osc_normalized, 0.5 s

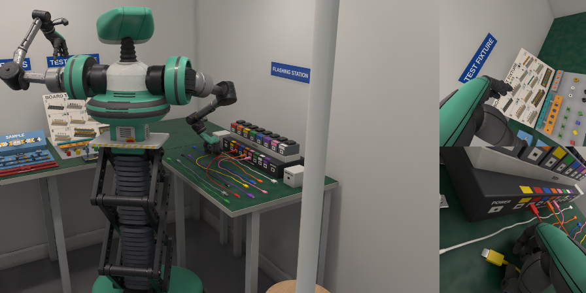R 448 -277 -2, 0 0 -100, -29 -96 0, 10, tips 17 29 106, 18 64 108, 6 43 74, -10 40 66, -22 39 60. L 371 467 510, 0 0 -100, -100 0 0, 96, tips 15 12 123, 21 -106 124, 4 -106 125, -13 -107 122, -28 -104 102. Base. Camera -1636 -569 763, 94 12 -32, 12 -99 0

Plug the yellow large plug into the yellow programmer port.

[-0.024, 0.010, 0.107, 0.000, 0.001, 0.154, 0.79, 0.000, 0.000, 0.000, 0.000, 0.000, 0.000, 0.000, 0.000, 0.000, 0.000, 0.000, 0.000, 0.000, 0.000, 0.000, 0.000, 0.000, 0.000, 0.000, 0.000, 0.000, -1.00, 0.000, 0.000, 0.000, 0.000, 0.000, 0.000, 0.000, 0.000, 0.000, 0.000, 0.000, 0.000, 0.000, 0.000, 0.000, 0.000, 0.000, 0.000]
